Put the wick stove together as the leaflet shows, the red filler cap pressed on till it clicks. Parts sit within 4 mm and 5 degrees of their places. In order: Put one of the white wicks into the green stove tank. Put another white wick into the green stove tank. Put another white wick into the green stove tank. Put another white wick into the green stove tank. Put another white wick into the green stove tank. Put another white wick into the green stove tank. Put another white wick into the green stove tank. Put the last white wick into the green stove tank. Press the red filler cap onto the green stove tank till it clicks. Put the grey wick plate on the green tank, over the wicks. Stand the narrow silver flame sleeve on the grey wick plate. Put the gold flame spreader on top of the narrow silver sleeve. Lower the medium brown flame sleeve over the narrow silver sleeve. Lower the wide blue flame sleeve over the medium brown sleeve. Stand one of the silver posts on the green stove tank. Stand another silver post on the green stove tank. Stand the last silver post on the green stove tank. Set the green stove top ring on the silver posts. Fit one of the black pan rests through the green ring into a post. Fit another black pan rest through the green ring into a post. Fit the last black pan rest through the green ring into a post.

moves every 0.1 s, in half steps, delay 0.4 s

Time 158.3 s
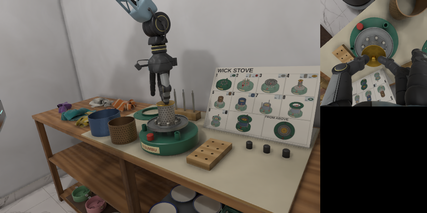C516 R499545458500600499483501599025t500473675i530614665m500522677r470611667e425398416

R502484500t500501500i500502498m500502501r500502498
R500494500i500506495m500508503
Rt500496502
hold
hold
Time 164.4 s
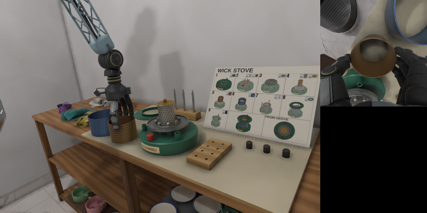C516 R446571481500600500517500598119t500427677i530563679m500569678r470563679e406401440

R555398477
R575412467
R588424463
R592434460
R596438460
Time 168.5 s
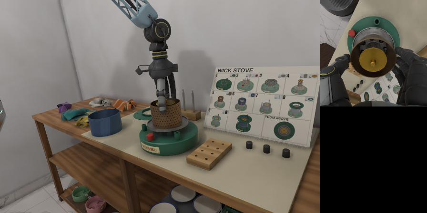C516 R499550459500600500517500598129t500422676i530568679m500574678r470568679e424401422

Rm500498500
Ri500501500m500499500
R500492500
R500478500
R500466500
R498462500
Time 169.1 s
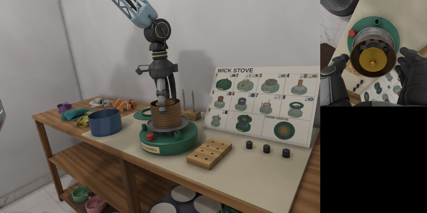C516 R499550459500600500517500598141t500416676i530581678m500581678r470581678e424401422

R500470500
R500484500
hold
hold
Rm500501500r500501500
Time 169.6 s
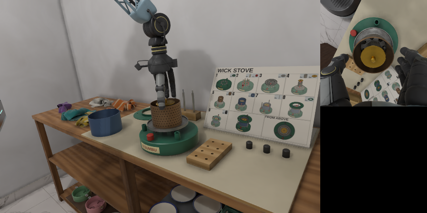C516 R499544459500600500517500599142t500416676i530582678m500581678r470581678e421397420

Rt500495498i500506498m500506498r500507498
Rt500482492i500518493m500518493r500519493
Rt500473487i500528488m500529487r500529487
Rt500471483i500528485m500529485r500529484
Ri500520488m500520488r500519488
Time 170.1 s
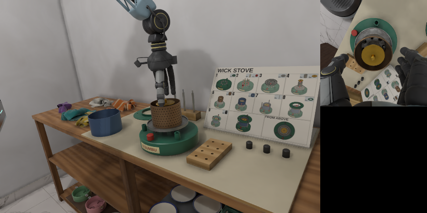C516 R499543459500600500517500598143t500416676i530582678m500582678r470582678e421397420

hold
Rt500494495
Rr500502499
R500496500t500501501i500498501m500498501r500498501
R498484500500498500500t500505505i500494503m500494503r500493504
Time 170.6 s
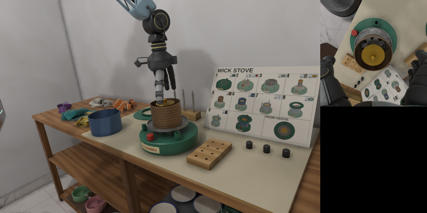C516 R499543459500600500517500598152t500383658i530617661m500617661r470616661e421397420

R491474505t500508508i500491506m500491506r500490507
R465482524500494500500t500511509i500489507m500489507r500489507e471486505
R435498545500492500500t500512509i500489508m500489508r500493505e460486517
R414512560500492500500t500506504i500494504m500494504r500494504e457490525
R412518564500494500500t500504503i500496503m500495503r500496503
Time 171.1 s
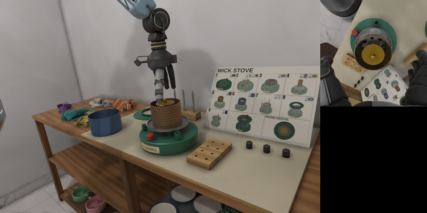C516 R498540459500600500516500599152t500385660i530612664m500613663r470611664e420396419

R412522562500494500500t500499500i500501500m500501500r500501500
R412524564500492500500t500504502i500498501m500498501r500499500
R410522563500492500500t500501501i500499501m500500501r500499501
R410522563500492500500t500502502m500499501
R412524562500492500500t500508504i500496502m500496502r500496502
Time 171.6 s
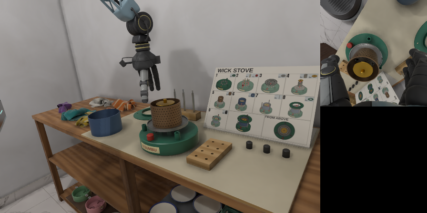C516 R481542471500600500511500599152t500394667i530603671m500602670r470603671e412394423

R412524564500492500500t500502501i500499501m500498501r500499501
R412524564502492500500
R410522563502492502500e463510538
R412524562500492502500
R412524564500494500500
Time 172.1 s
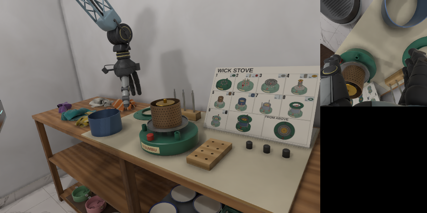C516 R456549489501600500504500600152t500399671i530600672m500600672r470600672e401395433

R412526564500494500500
R412526560502494500500
R417532556502492500500
R426536552500492500500
R454536532500492500500
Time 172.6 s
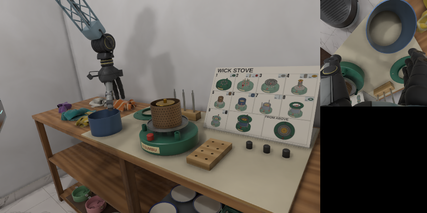C516 R433555505500600500497500600152t500397670i530601672m500601672r470602672e391398443

R481534513
R500522500
hold
hold
hold
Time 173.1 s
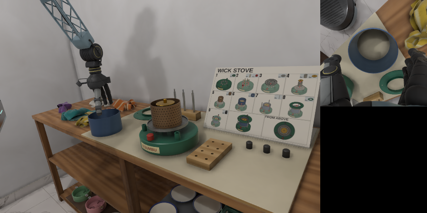C516 R418564515500600499492501600152t500397670i530601672m500601672r470602672e386404452

hold
hold
R498510498
R498522498
R500530498
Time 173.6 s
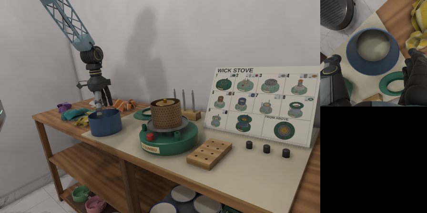C516 R418565515500600500491500600152t500397670i530601672m500601672r470601672e386404452

R502528500
R500518498
hold
hold
hold
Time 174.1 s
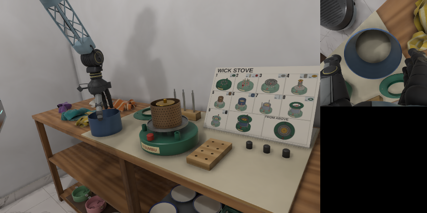C516 R418570515500600500491500600152t500397670i530601672m500601672r470601672e388407455

hold
Rt500502501i500494503m500497502r500495503
Rt500505503i500491505m500493504r500491505
Rt500508506i500489506m500490506r500489506
Rt500509505i500489503m500489504r500488503
Rt500511504i500488502m500489503r500488502
Rt500504501i500490500m500502499r500490500
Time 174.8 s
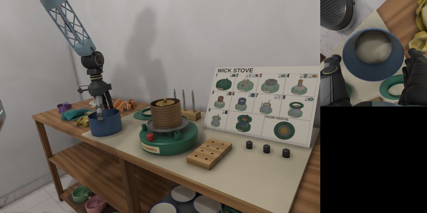C516 R418571515500600500491500600152t500398670i530598674m500599673r470599673e388407455

Rt500501501i500501500m500497502r500499501
Rt500511505i500498501m500492503r500496502
Rt500522509i500493504m500486505r500491504
Rt500529510i500487504m500484505r500486504
R500492500
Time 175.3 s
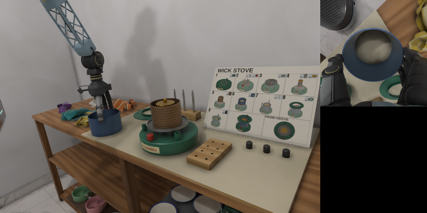C516 R418571515500600500491500600152t500403673i530584678m500592676r470585677e388407455

R500476500t500529509i500486503m500483504r500485503
R502446500
R502412498
R514394490e480446444
R535394476e488446439
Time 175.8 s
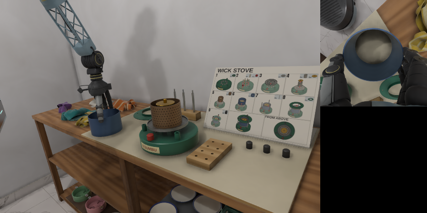C516 R418569515500600500491500600152t500405675i530584679m500590677r470585678e387406454

R558408459e505456438
R576424448
R586440440
R588448436
R591454435
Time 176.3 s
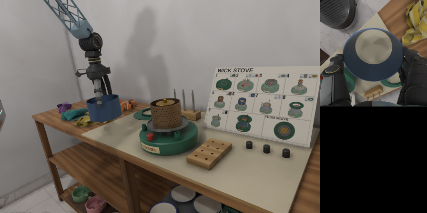C516 R422548512500600500491500600152t500405675i530584678m500590677r470585678e384396443

R591454435498500500500
R590454437
R590452437498500500500
R590452437
R591454435e521494473
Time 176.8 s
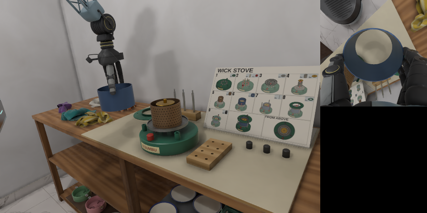C516 R447532495500600500491500600152t500405675i530584678m500590677r470585678e392388426

R590454437498500500500
R590454437
R593456435498502500500
R595460434
R590480437
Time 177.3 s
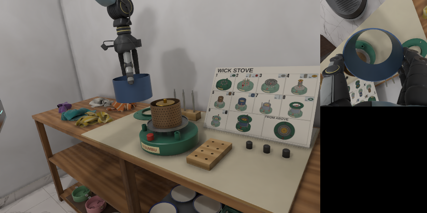C516 R470521479500600499491501600152t500405675i530584678m500590677r470585678e398385418

R586512440
R567554453498500500500
R541590473
R514610490
R500614498e538540539
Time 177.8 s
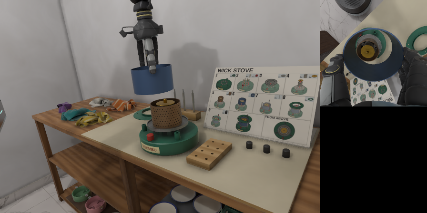C516 R491514464500600499491501600152t500405675i530584678m500590677r470585678e405386413

R498598498
R498570500t500527509i500487503m500483505r500484504
R498538502
R498514500
hold
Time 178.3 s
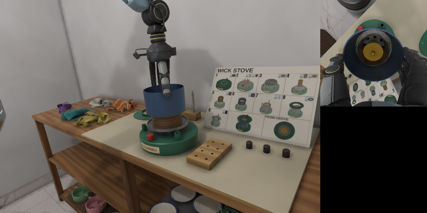C516 R499538459499600498491502600152t500405675i530584678m500590677r470585678e418395419

hold
hold
hold
R500504498
R501510496502500498500
R501516496
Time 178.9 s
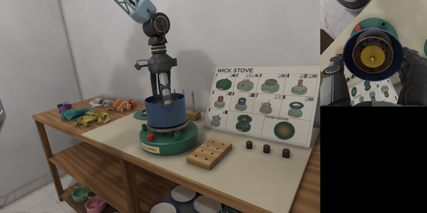C516 R498545459500600498491502600152t500405675i530584678m500589677r470585678e421399422

R498516498
hold
hold
hold
R500502498t500520507i500491502m500487504r500488503
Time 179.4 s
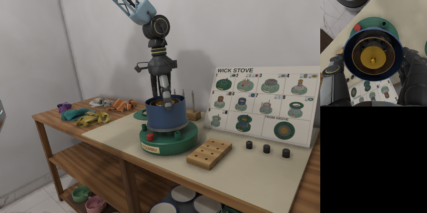C516 R499548459501600499491501600152t500405675i530584678m500589677r470585678e423400422

Rt500507503i500497501m500496501r500496501
R500500500t500499500i500500501m500501500r500501500
Ri500501500
Rt500500499r500501500
Ri500501500m500500501
Rt500498498i500503500m500503500r500503500
Rt500494497i500509498m500507498r500508499
Rt500491495i500512495m500508496r500512496
Ri500511495m500506496r500510495
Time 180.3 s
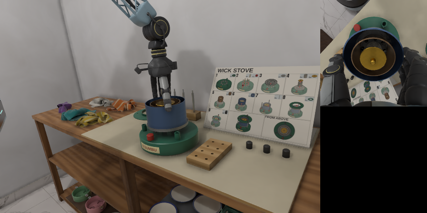C516 R498548459501600499491501600152t500403673i530586678m500592676r470587677e423400422

Rt500497498i500507496
Rt500501500
hold
hold
R500498500
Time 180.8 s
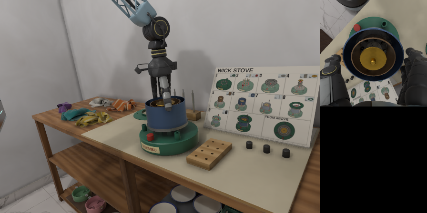C516 R498548459501600499491501600152t500396669i530598674m500600673r470598674e423400422

R500488500
R500476500
R500468498
R500468498
hold
R500494500
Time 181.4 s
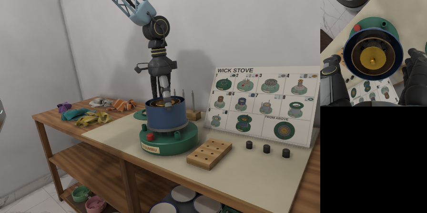C516 R498546459501600499491501600152t500397669i530601672m500601672r470601672e422399421

hold
hold
hold
Rt500501501i500501499m500499500r500502499
Rt500503503i500508496m500497502r500508496
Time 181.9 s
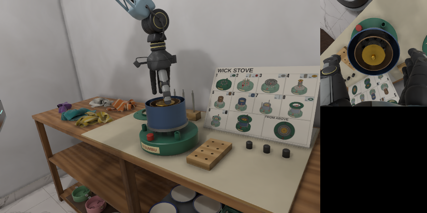C516 R498542459501600499491501600152t500397669i530601672m500601672r470601672e420397420

Rt500507505i500515491m500493504r500515491
Rt500509505i500519488m500491505r500519488
Rt500509504i500513491m500492504r500513491
Rt500505503i500507495r500508494
Ri500505496r500504496
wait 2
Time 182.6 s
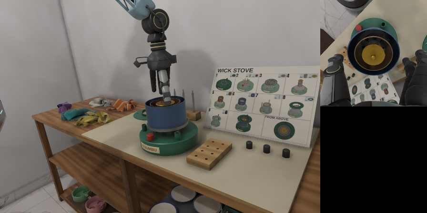C516 R498542459501600499491501600152t500405674i530620661m500593677r470620661e420397420

R500496500t500505500m500495500
R500490500t500508500m500492500
R500482502t500510499m500490500
R501476508t500510499m500490500
R506480523t500509499m500490500
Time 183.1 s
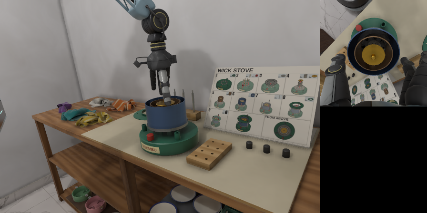C516 R498542459501600499491501600152t500408676i530625657m500589678r470624657e420397420

R509488538t500508500m500490500
R511496551t500507500m500490500
R510498557t500507500m500489500
R510500557t500507500m500489500
R513502555t500508500m500489500
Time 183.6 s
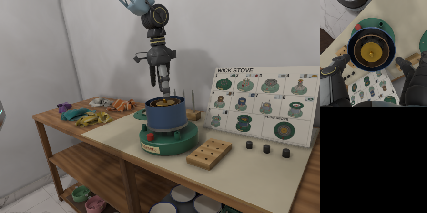C516 R499538463501600499491501600126t500423676i530625657m500572678r470624657e419397421

R513502555t500508500m500489500
R512502557t500508500m500489500
R512502557t500509500m500489500
R512504557t500509500m500489500
R512504557502500500500t500509500m500488500
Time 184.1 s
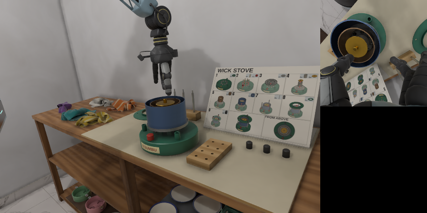C516 R502538476501600499491502600101t500432676i530625657m500557678r470624657e421401426

R510504557t500509500m500488500e507530532
R513504555t500509500m500488500
R513504555t500510500m500489500
R513502555t500511500m500489500
R513504555t500512500m500495500
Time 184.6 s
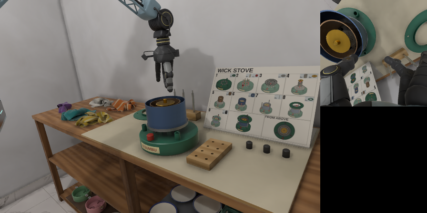C516 R505538490500600499491501600072t500444676i530625657m500540678r470624657e424408433

R512504557t500512500m500495500
R513504555t500512500m500496500
R513504555t500512500
R513502555t500512500
R512504557t500505498i500498501m500491497r500499501
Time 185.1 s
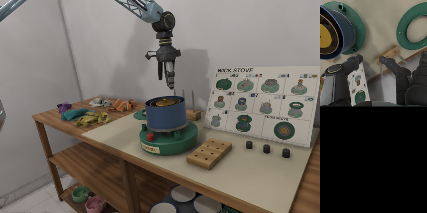C516 R508539506500600499491501600041t500461676i530625657m500525678r470624657e427419443

R512504557t500502499i500501500m500499500r500501500
R511504555t500503500m500502501
R513504555t500506499i500499501m500495499r500498502
R513506555t500500501i500500501m500502501r500499501
R513508555t500499500m500502500
